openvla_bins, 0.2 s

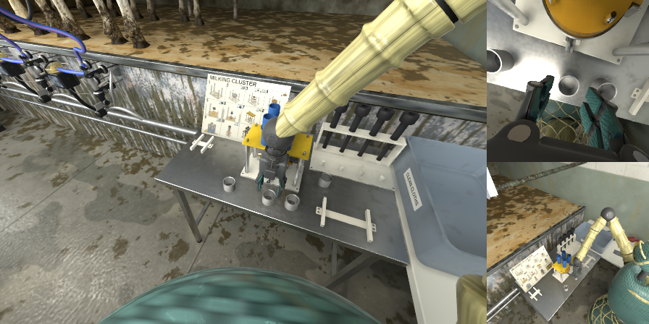R 95 86 657, 1 71 71, 94 24 -25, 58. Camera 623, 0 -70 -71

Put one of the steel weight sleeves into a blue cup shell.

128 135 134 128 128 128 133
